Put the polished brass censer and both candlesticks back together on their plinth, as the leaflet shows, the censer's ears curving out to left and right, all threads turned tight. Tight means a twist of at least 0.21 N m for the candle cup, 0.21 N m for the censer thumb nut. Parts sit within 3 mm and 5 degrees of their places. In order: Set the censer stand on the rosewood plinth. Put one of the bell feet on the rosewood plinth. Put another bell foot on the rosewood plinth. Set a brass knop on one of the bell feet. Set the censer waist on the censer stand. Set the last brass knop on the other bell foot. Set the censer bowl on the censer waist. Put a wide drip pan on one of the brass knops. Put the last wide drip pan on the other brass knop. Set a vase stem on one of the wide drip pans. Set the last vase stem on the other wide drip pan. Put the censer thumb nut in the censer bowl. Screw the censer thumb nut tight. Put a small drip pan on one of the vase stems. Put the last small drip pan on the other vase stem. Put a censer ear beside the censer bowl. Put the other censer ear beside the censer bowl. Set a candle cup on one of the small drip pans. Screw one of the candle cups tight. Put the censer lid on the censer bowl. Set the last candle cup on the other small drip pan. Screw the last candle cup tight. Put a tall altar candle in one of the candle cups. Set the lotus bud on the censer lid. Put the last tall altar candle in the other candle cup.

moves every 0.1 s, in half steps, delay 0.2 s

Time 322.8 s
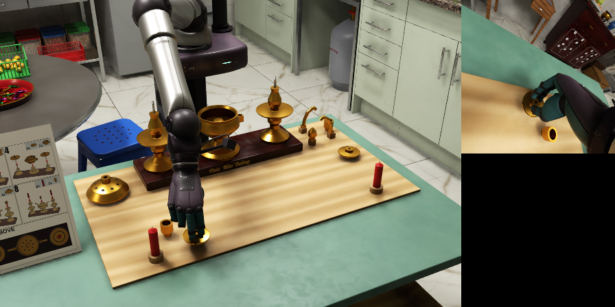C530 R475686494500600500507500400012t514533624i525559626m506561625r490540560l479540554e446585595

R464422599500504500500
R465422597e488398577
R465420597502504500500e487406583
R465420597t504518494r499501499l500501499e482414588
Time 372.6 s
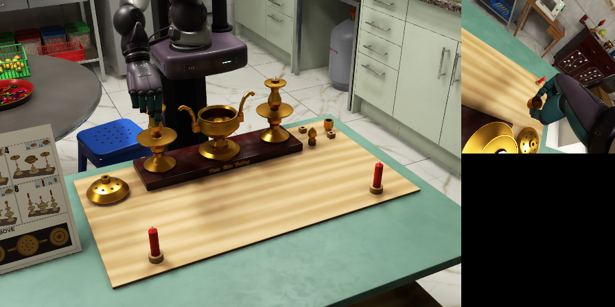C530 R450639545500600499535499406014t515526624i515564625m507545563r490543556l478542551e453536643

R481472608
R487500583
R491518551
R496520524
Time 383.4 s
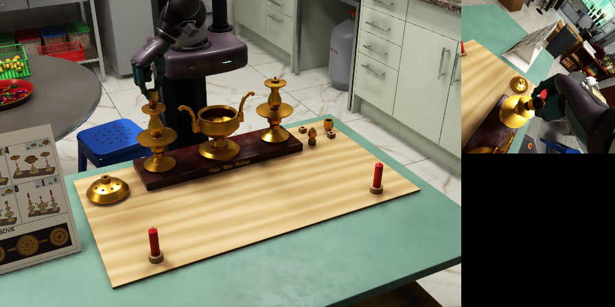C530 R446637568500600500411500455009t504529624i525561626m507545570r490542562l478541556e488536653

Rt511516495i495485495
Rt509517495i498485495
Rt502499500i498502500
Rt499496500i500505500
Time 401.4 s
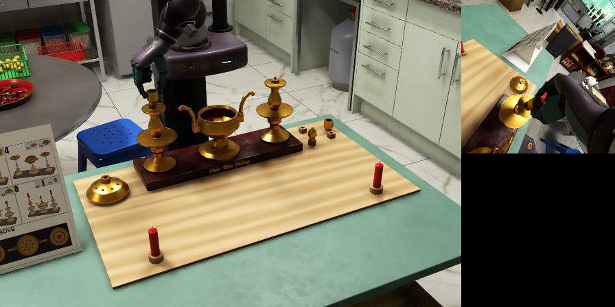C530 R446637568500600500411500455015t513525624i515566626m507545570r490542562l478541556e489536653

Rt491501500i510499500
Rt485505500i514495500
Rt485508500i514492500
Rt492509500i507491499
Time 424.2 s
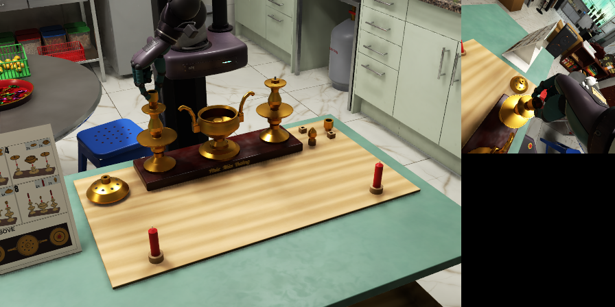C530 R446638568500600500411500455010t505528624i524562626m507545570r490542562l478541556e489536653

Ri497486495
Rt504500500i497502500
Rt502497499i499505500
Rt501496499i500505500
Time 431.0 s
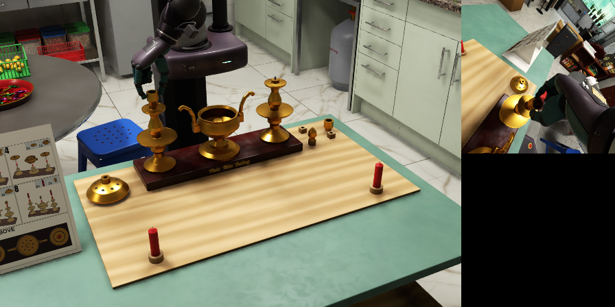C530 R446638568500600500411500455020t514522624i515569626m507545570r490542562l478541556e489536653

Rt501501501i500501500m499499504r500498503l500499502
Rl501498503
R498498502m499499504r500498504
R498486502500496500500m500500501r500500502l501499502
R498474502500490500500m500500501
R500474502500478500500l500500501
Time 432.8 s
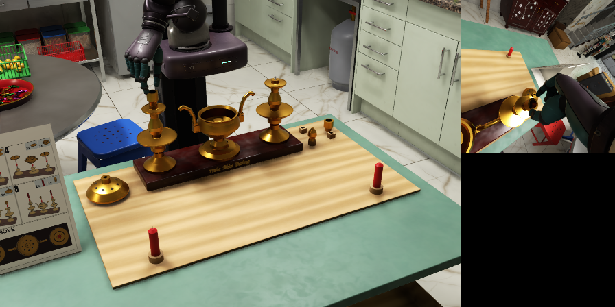C530 R446633568500600501463501407019t515523625i515571626m506544574r490540566l479539559e468530665

R500496502500454500500
R500494502500454500500
R500494502500452500500
R500494500498452500500
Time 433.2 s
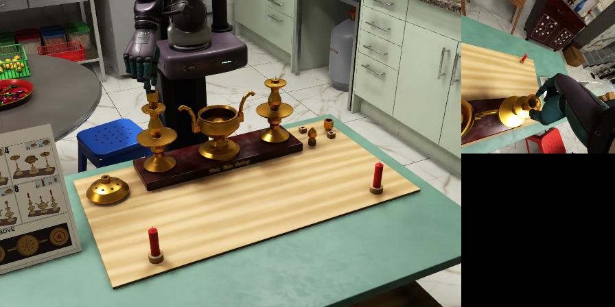C530 R446633568500600501490501401019t515523625i515571626m506544574r490540566l479539559e465530665

R500496500498452500500
R500496500498454500500
R500496502498456500500
R498496502500470500500
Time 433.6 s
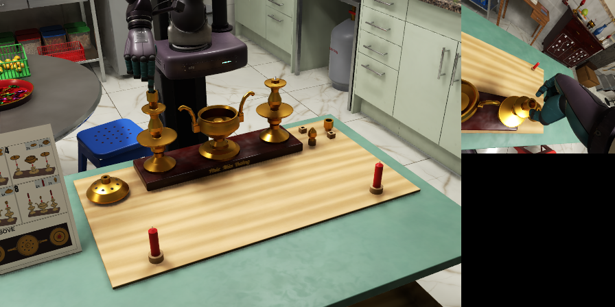C530 R446632568500600500515500401019t515523625i515571626m506544574r490540566l479539559e463530663

hold
R500498502
hold
hold
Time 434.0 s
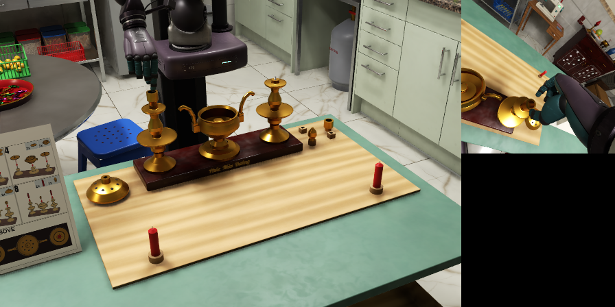C530 R446631568500600500535500406019t515523625i515571626m506544574r490540566l479539559e462531660

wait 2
Rt500497500i500504500m500500503
Rt500487501i502512501m499503520
Rt500475501i504525501m498525543
Rt501472499i505527499m498547546
Rt501479498i506522497m501558530
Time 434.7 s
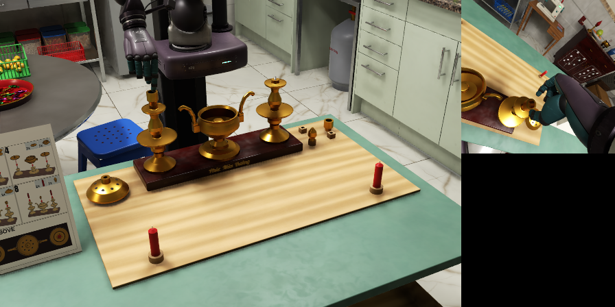C530 R446631568500600500535500406030t515516625i516578627m506544586r490540566l479539559e462531660

Rt500486497i505512497m502536510
Rm502520500
Rm501508499
Rm500506500
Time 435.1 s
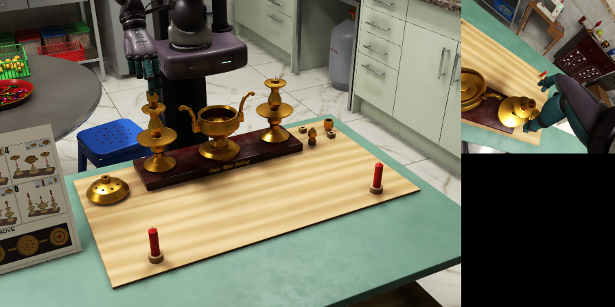C530 R446631568500600500535500406096t515490624i523605624m506600626r490540566l479539559e462531660

hold
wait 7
Rt500513501i500488501m500492500
Rt500516501i500484501m500488500
Rt500515501m500489500
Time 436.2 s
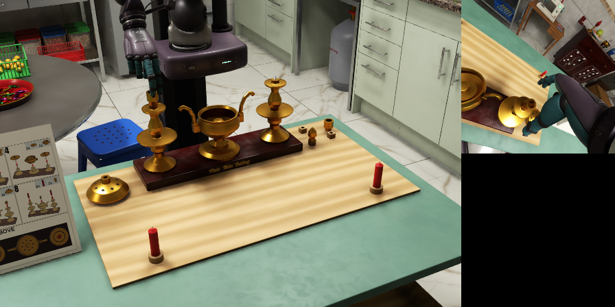C530 R446631568500600500535500406096t515488623i524605624m506606625r490540566l479539559e462531660

Rt500512500i500488500m500488500
Rt500514500i500488500m500488500
R500502502t500514500i500488500m500488500
R500516502t500511500i500490500m500488500
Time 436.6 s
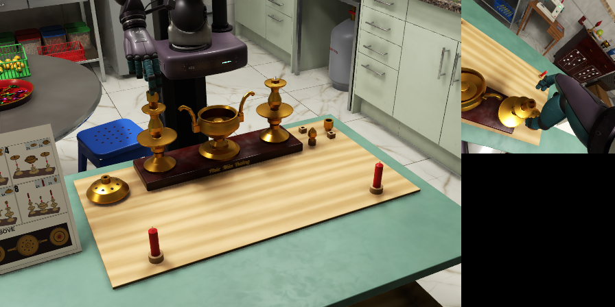C530 R446631568500600500535500406068t515506624i524587625m506591626r490540566l479539559e462531660

R502530502t500503500i500495500m500489500
R500538502t500502500i500496500m500495500
R500534502t500498500i500499500m500499500
R498522502t500505499i500496499m500498499l500500499
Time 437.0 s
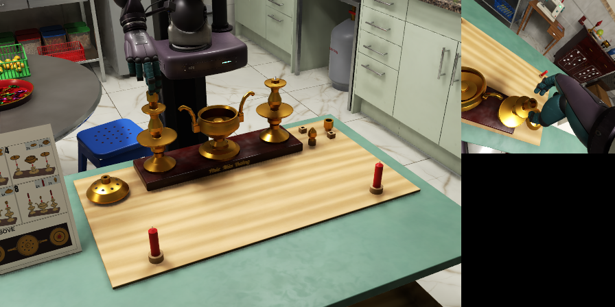C530 R447635568500600500535500406043t515518624i524575625m506577626r490540566l479539559e461531658

Rt500502500i500499500m500497500l501500500
R500502502t501507499i500497500m500496499r500500499l500500499
Rt500499500i500501500m500501500r500500501l500500501
Ri500501500m501500500
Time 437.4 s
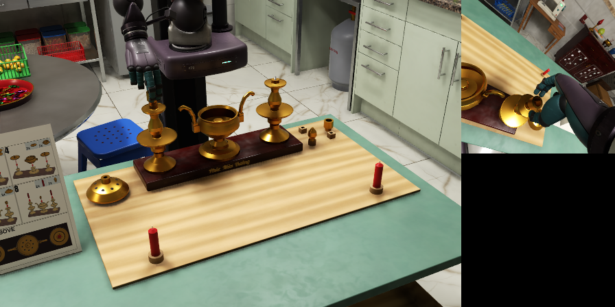C530 R446638568500600500535500406038t515521624i524573625m506574625r490540566l479539559e461531656

Rt500502500i500496500m500496500r500500501
Ri500496500m500496500
Ri500496500m500495500
Rt500503500i500496500m500496500
Ri500496500m500496500
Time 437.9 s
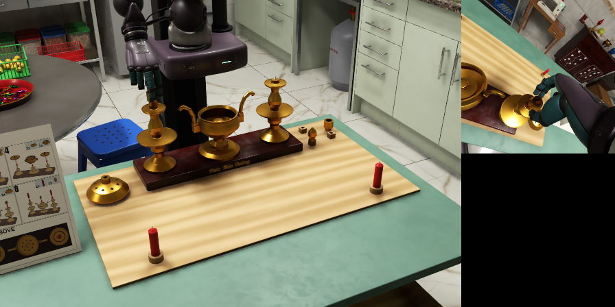C530 R446638568500600500535500406031t515524624i524569625m506571625r490540567l478539560e461531656

Rt500502500i500496500m500496500
Rt500503500i500496500m500496500
Ri500498500m500496500
Rt500505499i500497499m500498499r500500499l500500499
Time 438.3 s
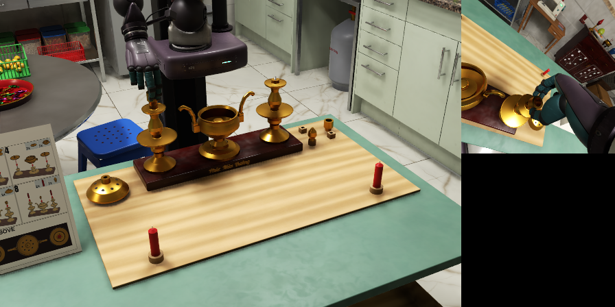C530 R446638568500600500535500406026t515525624i524566625m506566625r490540567l478539560e461531656

Rt501518495i499492497m500492496r500500497l501500498
R500500502500502500500t503530489i498485495m499486494l501500497
R500498500500516500500t503533487i497484494m499485493r500500497
R500498500500532500500i497484494m499484493r500500497l501500497
R500498500500542500500t504533487r500500497
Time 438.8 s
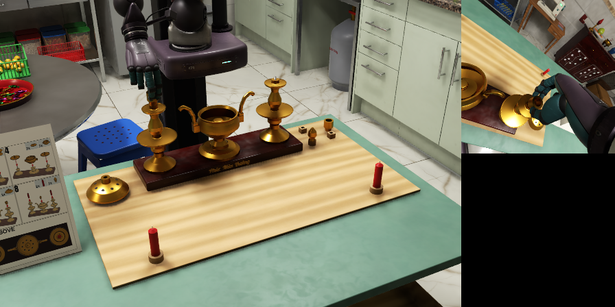C530 R446639568500600500532500405021t515528624i524563625m506564624r490540564l479539557e461531656

R498498500498546500500r500500497l501501498
R498498500498548500500t508533487i498485495r500500497l500500498
R496498499500548500500
R496498499500548500500t512533487m499483493r500501497l500500498
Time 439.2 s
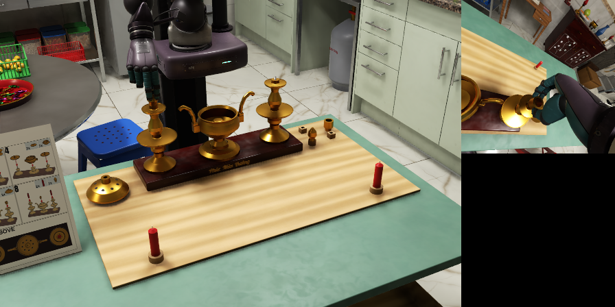C530 R447638568500600500506500400020t509528623i524562624m506565625r490540560l479540555e463531660

R496498499500548500500
R496498499498538500500
R496498499498528500500t514533486r499501498l500501499
R496500501500522500500
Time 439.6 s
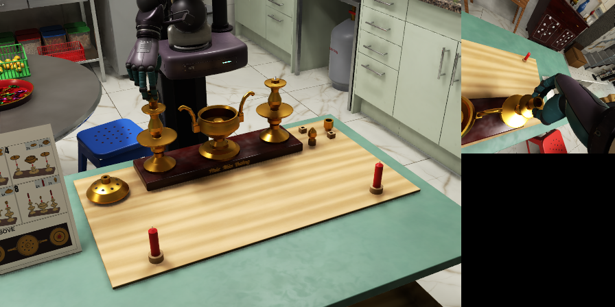C530 R447638568500600500479500402020t509528623i525561625m506565625r490541558l479539553e468531661

R496500501500518500500
R496500499500518500500t515533486r500501499l500501499
R496498499500518500500
R498498500500518500500t516534486m499482492r500501499l500501499
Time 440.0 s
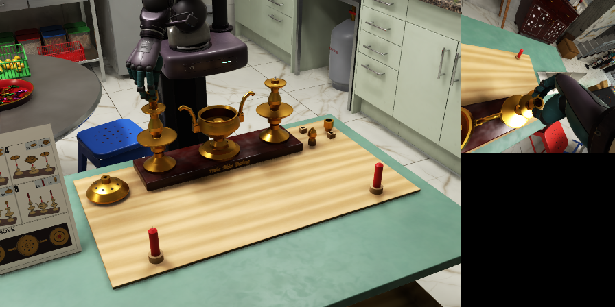C530 R447638568500600499469500405020t510528623i525561625m506565625r490542556l478541552e472531661

R498500500500518500500
R498500502500500500500
Rt517534485i496485494r500501500
hold
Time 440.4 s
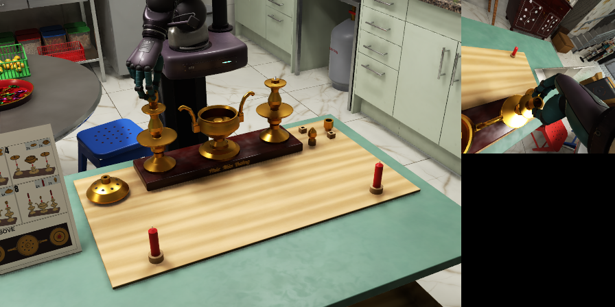C530 R447638568500600499462499408020t510528624i525561625m505565625r490543556l478542551e476531660

hold
hold
Rt514531488i497485494m501485493
R498494500t508515496i498493498m501493497
R494472497t500499500i500501500m499500500
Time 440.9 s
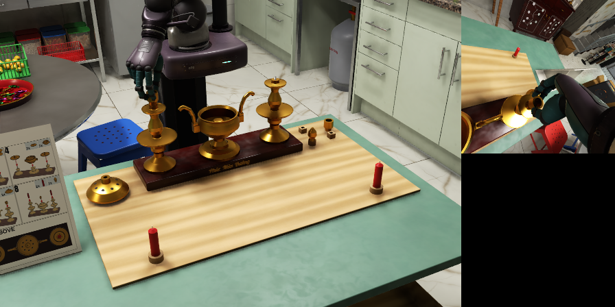C530 R447638568500600499465499406020t511528624i525562625m505565625r490543556l478542551e474531661

R487448494500500500500t500497500i500503500m499502500
R469434480500488500500t500496500i500504500m499504500
R450438471500476500500t501491500i500512500m500511500r500499502l500499501
R442472463500468500500t502492500m501509500r500497506l501498505
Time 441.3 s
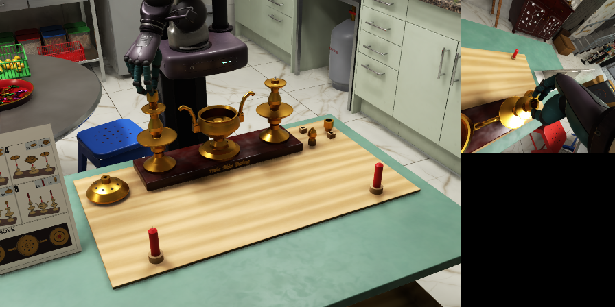C530 R445632567500600500466500406025t512525624i525565625m504567625r490543556l478542551e472530664

R442518461500466500500i499508500r500498504l500499504
R445564464500464500500t502499500r500499506l500500505
R445594464500462500500m501500500r500500504l500499504e452528390
R445608466498460500500m501500500r500499505l501499504e433538387
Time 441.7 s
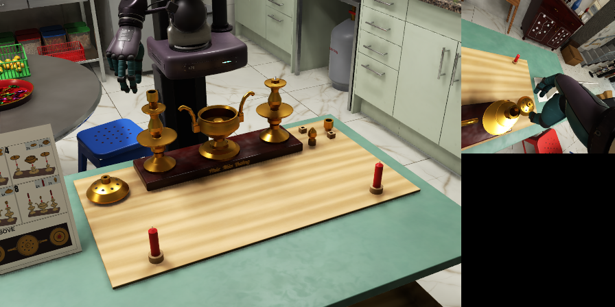C530 R435632560500600500486500401043t514518624i524575625m505576625r490541561l478540555e467532654

R445614466498460500500r500500502
R445616468498460500500r500500502
R447616468498460500500r500500501l500500501
R447616468498460500500
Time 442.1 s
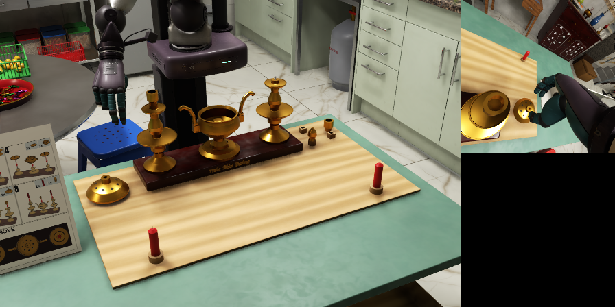C530 R425652553500600501511501401043t514518624i524575625m506575625r490540565l479539559e454540634

R449616467498460500500
R452608471500464500500
R467590480500476500500
R483564491500486500500
